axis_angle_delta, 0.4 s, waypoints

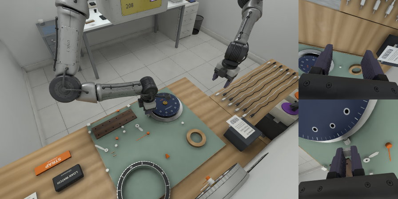R 326 -127 73, 0 0 -100, 96 -28 0, 14. L 451 247 191, 0 1 -100, 100 9 0, 60. Base. Camera 736 -409 756, -52 37 -77, 56 83 2

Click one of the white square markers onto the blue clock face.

right position: -0.2 4.8 -0.4; rotation: -0.01 0.00 1.00 15.4; gripper: 0.0
left position: 0.0 0.0 0.0
base: 0.0 0.0 0.0
